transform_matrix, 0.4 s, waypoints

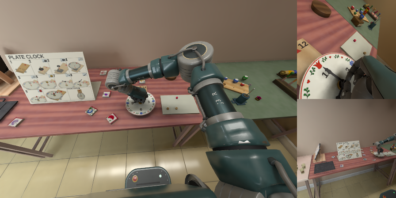R 501 12 55, 1 0 -100, 12 -99 0, 0, tips 17 39 103, 19 55 104, 6 44 64, -9 41 57, -21 40 52. Base. Head -5 52. Camera 127 -8 542, 62 -5 -79, -8 -100 0
matrix: 0.993 0.115 0.005 0.501 0.115 -0.993 0.004 0.012 0.006 -0.003 -1.000 0.055; gripper: 0.000; thumb: 0.017 0.039 0.103; index: 0.019 0.055 0.104; middle: 0.006 0.044 0.064; ring: -0.009 0.041 0.057; little: -0.021 0.040 0.052
base: 0.000 0.000 0.000
head: -0.082 0.902

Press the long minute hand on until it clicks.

matrix: 0.995 0.098 -0.003 0.499 0.098 -0.995 0.005 0.013 -0.003 -0.006 -1.000 0.046; thumb: 0.018 0.043 0.103; index: 0.019 0.051 0.105; middle: 0.006 0.045 0.063; ring: -0.010 0.041 0.057; little: -0.021 0.041 0.051
